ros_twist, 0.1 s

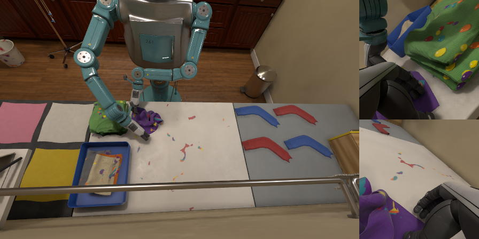R 603 -71 17, -15 25 -96, 76 65 5, 38, tips 15 20 125, 21 73 126, 4 73 125. L 433 -131 16, 5 -1 -100, -99 13 -5, 38, tips 15 -20 124, 21 -73 126, 4 -73 126. Base. Camera 957 47 905, -45 9 -89, 3 100 9

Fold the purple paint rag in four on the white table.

right_twist: {linear: {x: -0.007, y: 0.004, z: -0.003}, angular: {x: 0.00, y: 0.00, z: 0.00}}
right_gripper: {position: 0.038}
right_thumb: {thumb_x: 0.000, thumb_y: 0.000, thumb_z: 0.000}
right_index: {index_x: 0.000, index_y: 0.000, index_z: 0.000}
right_middle: {middle_x: 0.000, middle_y: 0.000, middle_z: 0.000}
left_twist: {linear: {x: 0.000, y: 0.000, z: 0.000}, angular: {x: 0.00, y: 0.00, z: 0.00}}
left_gripper: {position: 0.038}
left_thumb: {thumb_x: 0.000, thumb_y: 0.000, thumb_z: 0.000}
left_index: {index_x: 0.000, index_y: 0.000, index_z: 0.000}
left_middle: {middle_x: 0.000, middle_y: 0.000, middle_z: 0.000}
cmd_vel: {linear: {x: 0.000, y: 0.000}, angular: {z: 0.00}}
